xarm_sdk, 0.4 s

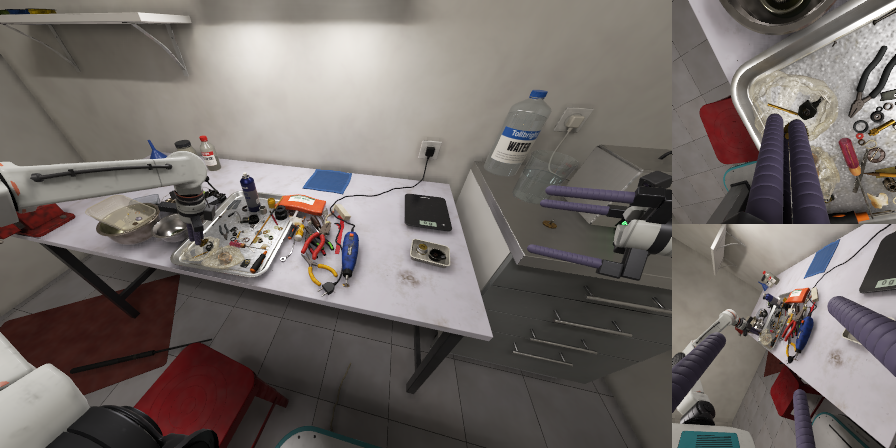R 545 -286 1053, 44 86 -24, 87 -48 -13, 116. L 524 557 821, -7 26 -96, 97 -19 -13, 9. Camera 136 20 1314, 74 17 -65, 23 -97 0
right.set_servo_cartesian([544.7, -286.3, 1053.1, -151.9, -73.9, 34.0])
right.set_gripper_position(850)
left.set_servo_cartesian([523.8, 556.9, 821.3, -172.6, -14.1, 77.2])
left.set_gripper_position(65)

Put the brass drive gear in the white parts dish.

right.set_servo_cartesian([544.6, -287.2, 1053.0, -151.7, -74.0, 33.8])
left.set_servo_cartesian([551.0, 514.8, 863.3, -173.0, -20.7, 64.7])
left.set_gripper_position(35)
